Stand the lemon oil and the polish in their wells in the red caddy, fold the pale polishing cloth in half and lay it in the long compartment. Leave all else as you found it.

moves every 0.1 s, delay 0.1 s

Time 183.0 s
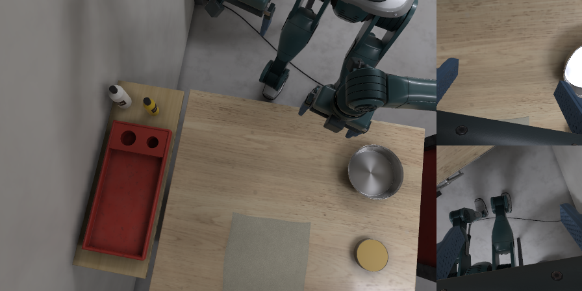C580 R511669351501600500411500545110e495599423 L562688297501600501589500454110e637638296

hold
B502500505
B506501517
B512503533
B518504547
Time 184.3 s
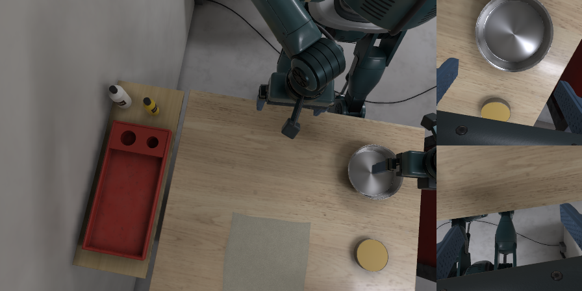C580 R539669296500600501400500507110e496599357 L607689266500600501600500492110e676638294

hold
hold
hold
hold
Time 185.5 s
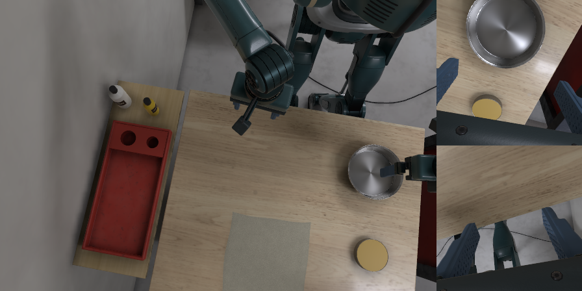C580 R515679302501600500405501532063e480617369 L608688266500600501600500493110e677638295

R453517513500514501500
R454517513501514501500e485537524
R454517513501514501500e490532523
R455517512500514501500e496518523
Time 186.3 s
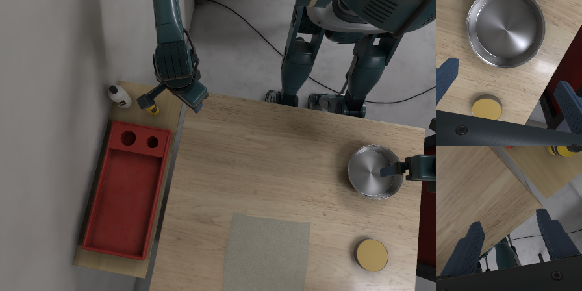C580 R474694313500600500427500569060e474631388 L608688266500600501600500493110e677638295

R453517514500514500500
R461514511500512501500
R471510508500509501500
R484506505500505501500
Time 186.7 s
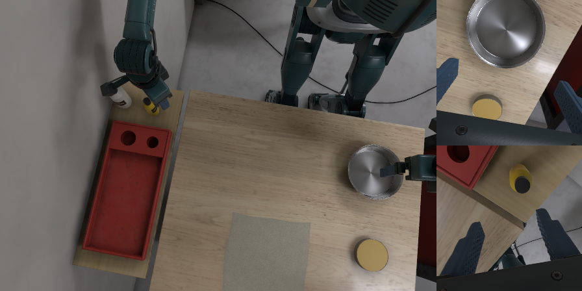C580 R457700318500600500441500581060e475630390 L608688266500600501600500493110e677638295

R494502501
R499500500
hold
hold
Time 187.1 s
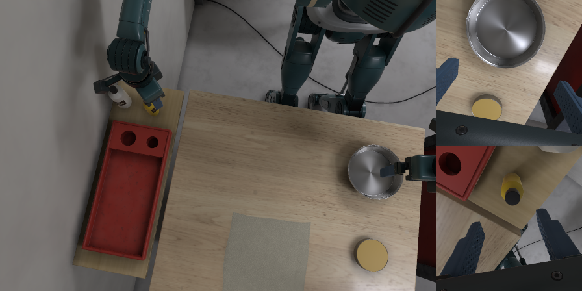C580 R455701319500600500442500581060e475630390 L608688266501600501600500493110e677638295

hold
R494507499500500500485
R489516498
R489526497
R492532497
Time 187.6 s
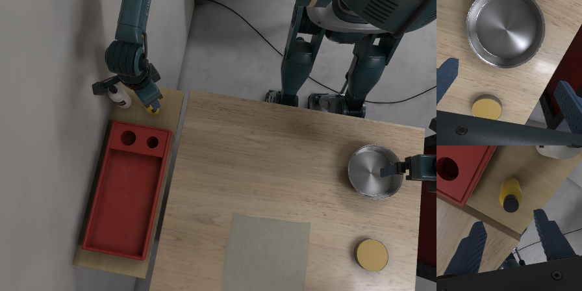C580 R452705318500600500442500581046e473634387 L608688266501600501600500493110e677638295

R496533499
R499531500
R500525500
R500518500
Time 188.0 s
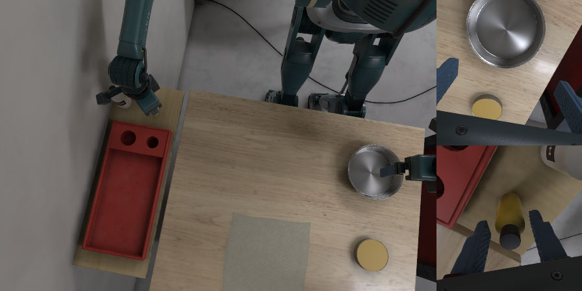C580 R451719318500600500442500581045e472639385 L608688266501600501600500493110e677638295

R500508500
R500502500
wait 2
R500500500500500500460
R500500500500500500460
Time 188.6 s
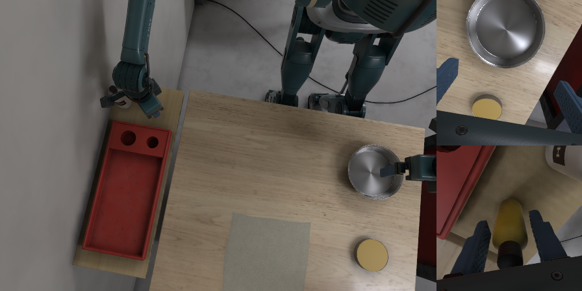C580 R451723318500600500442500581045e472640384 L608688266501600501600500493110e677638295

R500500500500500500460
R500500500500500500464
hold
hold
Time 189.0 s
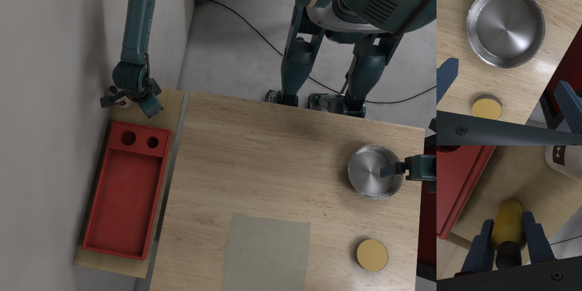C580 R451723318500600500442500581031e472640384 L608688266501600501600500493110e677638295

R500492500
R500479500
R501471491
R501473476
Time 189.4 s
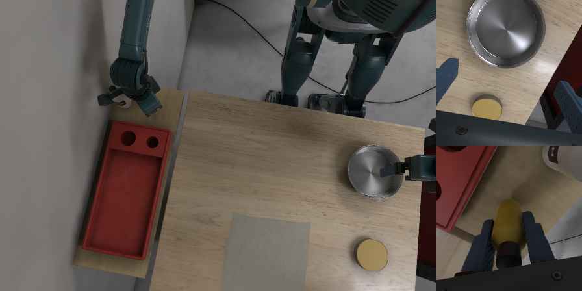C580 R451715316500600500442500581031e472638385 L608688266500600501600500493110e677638295

R501482463
R501493456
R502501457e503569456
R502505465e507542461
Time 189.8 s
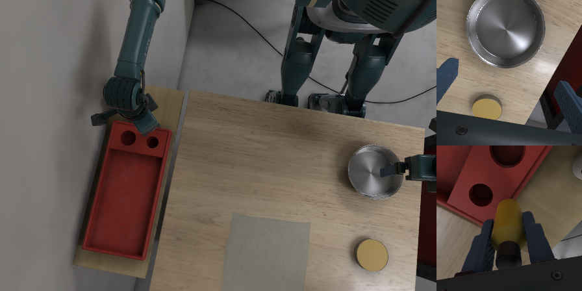C580 R451711299501600500442500582031e471663371 L608688266501600501600499493110e677638295

R502504475
R501503488
hold
R500500500
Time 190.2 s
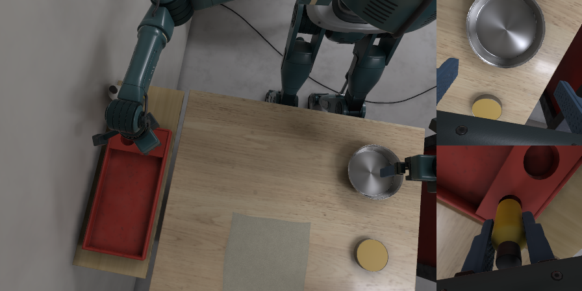C580 R452712293500600500442500581031e473669363 L608688266501600501600500493110e677638295

hold
R501501500
R500506501
R500510502
R500512501
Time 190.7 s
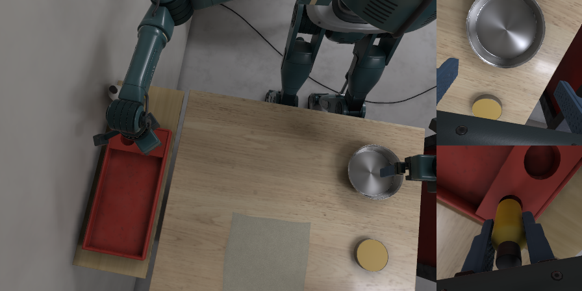C580 R452714293500600500442500581031e472669364 L608688266501600501600500493110e677638295

R500513500
R500515500
R500513500
R500507500
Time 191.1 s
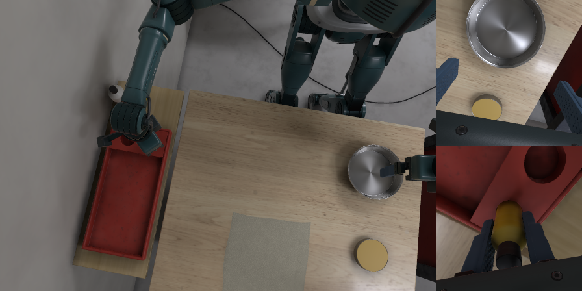C580 R452720293500600500442500581031e473670365 L608688266501600501600500493110e677638295

hold
hold
R500500500500500500524
hold
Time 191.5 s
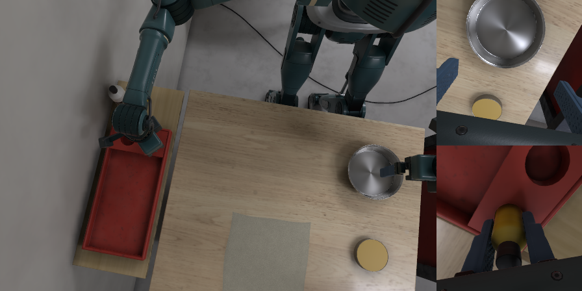C580 R452721293500600500442500581032e473670365 L608688266501600501600500493110e677638295

hold
hold
hold
hold
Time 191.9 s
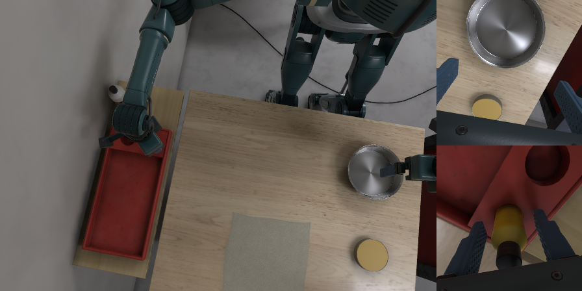C580 R452721293500600500442500581055e473670365 L608688266501600501600500493110e677638295

R500495499
R500483499
R500470500
R500459501
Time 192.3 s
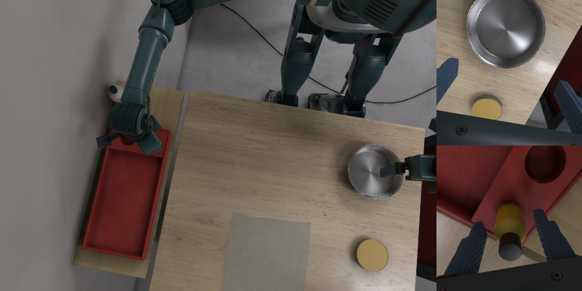C580 R452714293500600500442500581055e472668364 L608688266501600501600500493110e677638295

R499458504500502501500
R496471510500508503500
R493485516499513505500
R492495520499515506500
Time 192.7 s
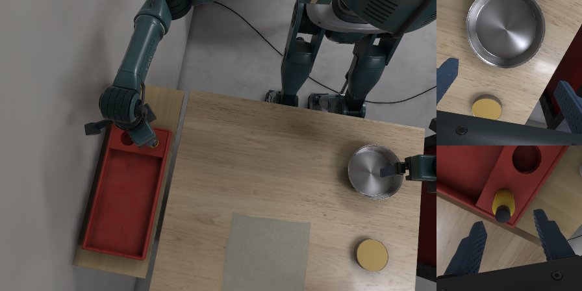C580 R450701297495600499451498587055e471663368 L608688266501600501600500493110e677638295

R492500521498516506500
R493501520498516506500
R493500521499516507500
R492501521499516507500
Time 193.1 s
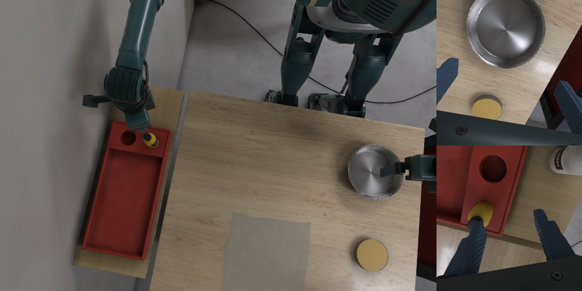C580 R447701306485599500474496597055e470650380 L608688266501600501600500493110e677638295

R492501521498516506500
R492501521498516506500
R493500521499516506500
R493500521499516506500
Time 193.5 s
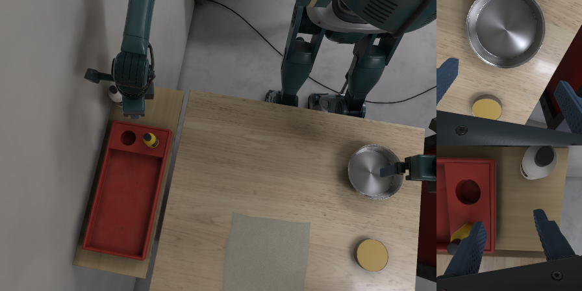C580 R444701315475597502499498600055e472637387 L608688266501600501600500493110e677638295

R493500520499514506500
R494500516499511505500
R497500510499508503500
hold
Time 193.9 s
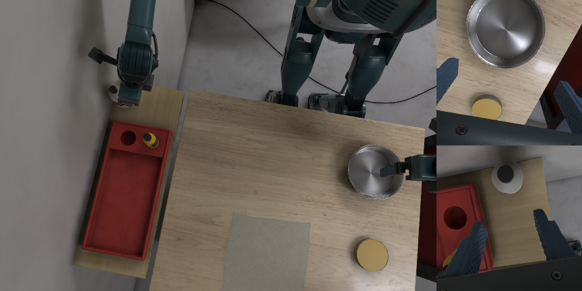C580 R441701322469595505517500599055e474632390 L608688266501600501600500493110e677638295

hold
R500500500
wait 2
R491507502
R483515503
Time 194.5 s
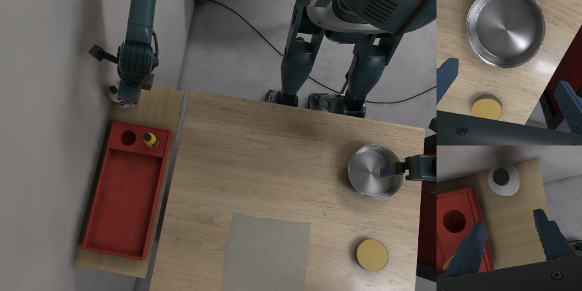C580 R441701322469595505517500598055e474632390 L608688266501600501600500493110e677638295

R477523504
R475528505
R479530504
R486530502
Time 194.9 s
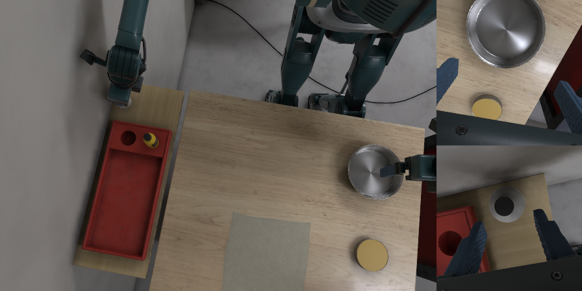C580 R431712324469595506518500598055e473637387 L608688266500600501600500493110e677638295

R491524501
R494517501
R497509501
hold
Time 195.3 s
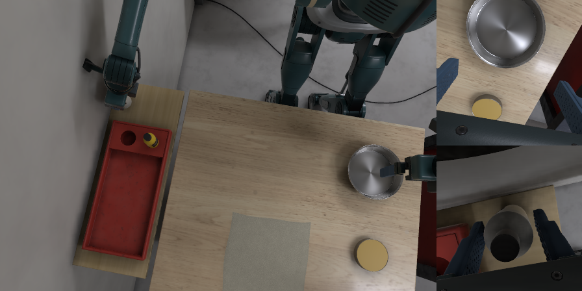C580 R427721325469595506517500598055e472640385 L608688266501600501600500493110e677638295

hold
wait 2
R500500500500500500460
R500500500500500500460
R500500500500500500460
